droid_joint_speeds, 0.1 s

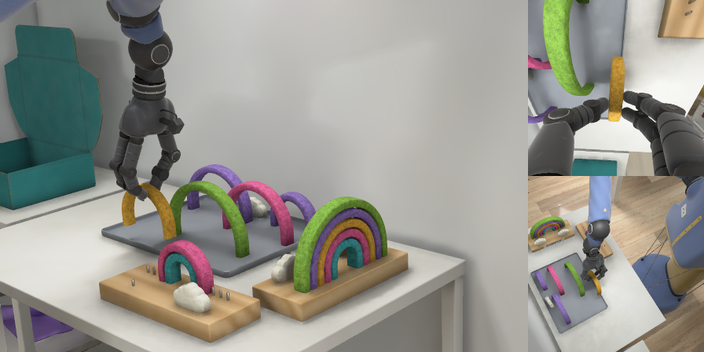R joints 117 6 -114 106 -50 22 -10, 636 203 934, -8 19 -98, -92 -40 -1, 20, tips 0 -22 176, 15 20 178, -15 20 178. Torso joints 609. Camera 281 -1357 1389, 34 90 -27, 93 -37 -6

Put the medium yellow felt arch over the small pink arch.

[0.26, 0.33, -0.05, 0.25, 0.01, 0.17, -0.06, 0.97, 0.000, 0.000, 0.000, 0.000, 0.000, 0.000, 0.000, 0.000, 0.000, -0.004]
